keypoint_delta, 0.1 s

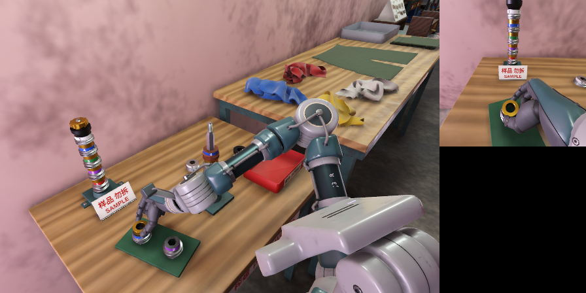R -214 566 466, -50 83 -26, -48 -2 88, 21, tips 15 22 124, 14 70 125, 7 45 63, -10 42 56, -22 42 51. Camera 619, -1 56 83, 100 1 0

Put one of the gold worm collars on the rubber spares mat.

R501506500492500513506500486t501521495i503480494m500500500r500501500l500500500
